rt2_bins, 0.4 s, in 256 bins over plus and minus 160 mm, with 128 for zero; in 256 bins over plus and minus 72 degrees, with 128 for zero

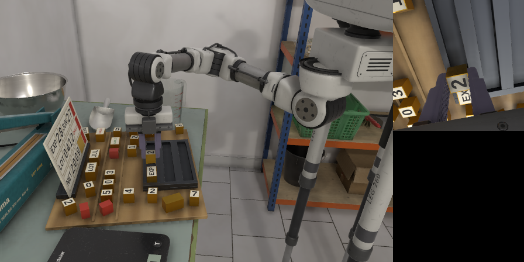R 672 -4 78, 0 1 -100, -100 0 0, 24. Base. Camera 669 707 521, -14 -87 -47, -99 14 3

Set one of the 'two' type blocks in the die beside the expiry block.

0 127 130 109 128 128 127 223 128 128 128
